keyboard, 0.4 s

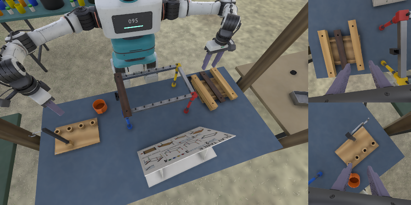R -433 601 307, 0 100 1, -84 -1 54, 46. L 334 613 608, -1 100 0, -94 -1 -34, 56. Base. Camera 854, 2 86 50, 100 -3 0

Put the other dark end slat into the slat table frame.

L> d77 f36 w26
